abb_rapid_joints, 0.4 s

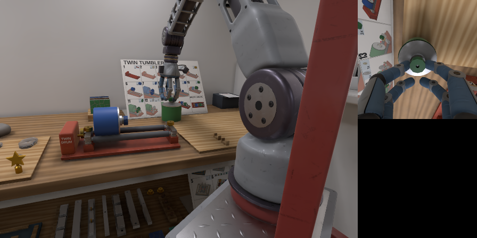R joints 29 34 91 5 57 168, 823 -276 112, 2 7 -100, -94 34 1, 24, tips 18 -19 147, 18 21 147, -18 11 144, -18 -13 144. Torso joints 382. Base. Camera 205 420 290, 60 -75 -28, -78 -63 3
MoveAbsJ [29.1,33.8,90.6,4.6,56.6,168.2], vmax, fine, tool0;
g_MoveTo 24.4;
Set_thumb [18.4,-19.5,147.1];
Set_index [18.4,21.0,146.9];
Set_middle [-18.4,11.5,143.8];
Set_ring [-18.4,-13.2,144.1];
Set_torso [382.1];
Set_base [0.0,0.0,0.0];

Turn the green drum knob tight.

MoveAbsJ [29.0,33.7,90.6,4.1,57.6,152.2], vmax, fine, tool0;
g_MoveTo 27.3;
Set_thumb [18.5,-20.6,147.3];
Set_index [18.4,23.2,146.6];
Set_middle [-18.4,10.2,142.6];
Set_ring [-18.4,-11.9,142.8];
